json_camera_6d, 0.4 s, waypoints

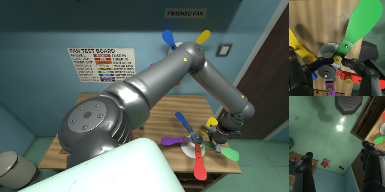R 538 325 133, 0 74 67, -44 -60 66, 126, tips 0 -75 145, 23 74 147, 0 74 147, -23 74 147. L 368 260 699, 2 68 73, -9 73 -68, 17, tips 0 20 128, 23 -103 129, 0 -14 130, -23 -101 131. Base. Head 64 42. Camera 785, 0 -74 -67
{"right": {"position": [0.538, 0.325, 0.133], "rotation": [-0.898, 0.298, -0.324, -0.441, -0.604, 0.664], "gripper": 0.126, "thumb": [0.000, -0.075, 0.145], "index": [0.023, 0.074, 0.147], "middle": [0.000, 0.074, 0.147], "ring": [-0.023, 0.074, 0.147]}, "left": {"position": [0.368, 0.260, 0.699], "rotation": [0.996, 0.050, -0.075, -0.088, 0.729, -0.679], "gripper": 0.017, "thumb": [0.000, 0.020, 0.128], "index": [0.023, -0.103, 0.129], "middle": [0.000, -0.014, 0.130], "ring": [-0.023, -0.101, 0.131]}, "base": [0.000, 0.000, 0.000], "head": [1.114, 0.739]}

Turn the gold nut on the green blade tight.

{"right": {"position": [0.538, 0.325, 0.133], "rotation": [-0.898, 0.299, -0.324, -0.441, -0.604, 0.664], "gripper": 0.126, "thumb": [0.000, -0.075, 0.145], "index": [0.023, 0.074, 0.147], "middle": [0.000, 0.074, 0.147], "ring": [-0.023, 0.074, 0.147]}, "left": {"position": [0.366, 0.261, 0.699], "rotation": [0.997, 0.045, -0.068, -0.079, 0.729, -0.679], "gripper": 0.016, "thumb": [0.000, 0.021, 0.128], "index": [0.023, -0.103, 0.129], "middle": [0.000, -0.015, 0.130], "ring": [-0.023, -0.102, 0.131]}, "base": [0.000, 0.000, 0.000], "head": [1.113, 0.739]}
